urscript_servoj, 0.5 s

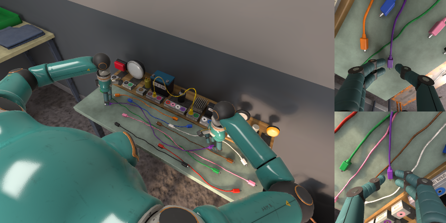R joints 60 54 -53 102 -114 92 -170, 468 -228 38, 7 -6 -100, 70 72 0, 20, tips 0 -19 146, 12 18 147, -12 18 146. L joints 44 63 -35 103 -111 99 -101, 423 341 37, -7 7 -100, -77 -64 1, 20, tips 0 19 146, 12 -18 147, -12 -18 147. Torso joints 475. Base. Camera 12 -221 729, 57 29 -77, 50 -86 5
servoj([1.0488, 0.9483, -0.9210, 1.7877, -1.9884, 1.6101, -2.9735]) # right
rq_move(214) # right
set_thumb([0.000, -0.019, 0.146]) # right
set_index([0.012, 0.018, 0.147]) # right
set_middle([-0.012, 0.018, 0.146]) # right
servoj([0.7692, 1.0929, -0.6088, 1.7967, -1.9340, 1.7361, -1.7568]) # left
rq_move(214) # left
set_thumb([0.000, 0.019, 0.146]) # left
set_index([0.012, -0.018, 0.147]) # left
set_middle([-0.012, -0.018, 0.147]) # left
set_torso([0.475])
set_base([0.000, 0.000, 0.0000])

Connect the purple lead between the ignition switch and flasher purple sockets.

servoj([1.0202, 0.9328, -0.9486, 1.7822, -2.0294, 1.5706, -2.9713]) # right
rq_move(213) # right
servoj([0.7602, 1.0602, -0.6408, 1.7543, -1.9733, 1.6962, -1.7664]) # left
set_thumb([0.000, 0.019, 0.145]) # left
